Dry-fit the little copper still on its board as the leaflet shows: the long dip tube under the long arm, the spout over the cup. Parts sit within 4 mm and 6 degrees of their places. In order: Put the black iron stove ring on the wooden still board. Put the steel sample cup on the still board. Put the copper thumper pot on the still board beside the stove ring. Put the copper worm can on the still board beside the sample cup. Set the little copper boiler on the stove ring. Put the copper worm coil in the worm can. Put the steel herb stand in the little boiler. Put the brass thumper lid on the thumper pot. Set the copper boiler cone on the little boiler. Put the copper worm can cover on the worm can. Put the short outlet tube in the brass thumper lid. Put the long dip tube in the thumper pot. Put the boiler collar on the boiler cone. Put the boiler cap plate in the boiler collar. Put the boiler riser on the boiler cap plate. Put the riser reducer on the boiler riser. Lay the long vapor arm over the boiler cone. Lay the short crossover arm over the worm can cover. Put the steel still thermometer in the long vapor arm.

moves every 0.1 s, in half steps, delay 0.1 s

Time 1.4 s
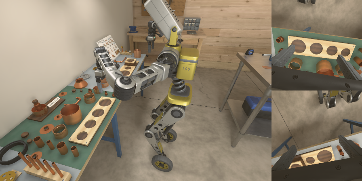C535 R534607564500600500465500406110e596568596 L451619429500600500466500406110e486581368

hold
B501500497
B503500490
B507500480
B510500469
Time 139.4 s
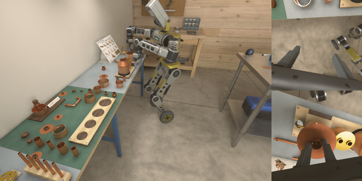C535 R482633650500600500525500403028e494592720 L504631529500600499551501586085e565592495

R498504501
R498506501
R498508501
R500510500
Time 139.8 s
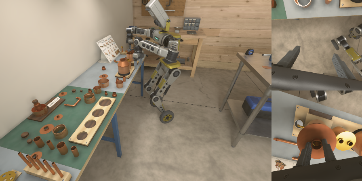C535 R481634650500600500525500403028e494592720 L504631529500600499551501586085e565592495

R500510500
R500508500
R500508500
R500510500
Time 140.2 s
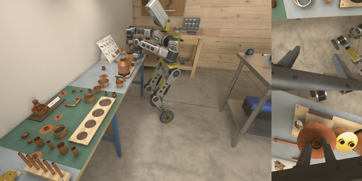C535 R481636650500600500525500403028e494593720 L504631529500600499551501586085e565592495

R500510500
R500508500
R500508500
R500508500
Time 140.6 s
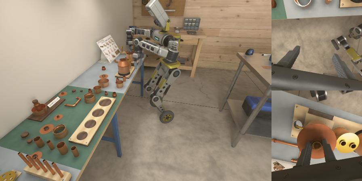C535 R481639650500600500525500403028e494594721 L504631529500600499551501586085e565592495

R502508499
R502508499
R500508500
hold
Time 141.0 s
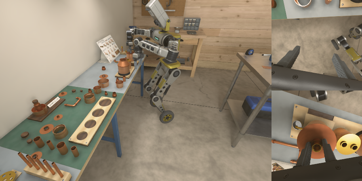C535 R481641650500600500525500403028e495595721 L504631529500600499551501586085e565592495

R500502500
hold
R500500500
R500502500500500500511
hold
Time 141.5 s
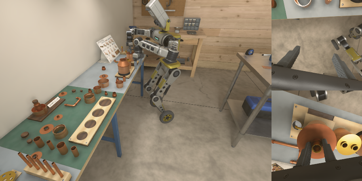C535 R481641650500600500525500403028e495595721 L504631529500600499551501586085e565592495

hold
hold
hold
hold
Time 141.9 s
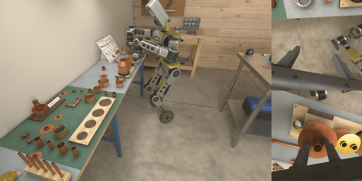C535 R481641650500600500525500403039e495595721 L504631529500600499551501586085e565592495

hold
R500484500
R499476506502502499500
R495464507500504500500
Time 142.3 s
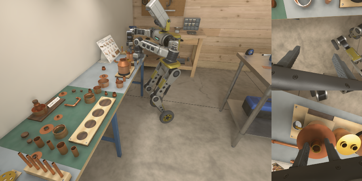C535 R481639650500600500525500403039e494594721 L504631529500600499551500586085e565592495

R497466512500506500500
R495472522500506500500
R492480535500508500500
R487486554500512500500
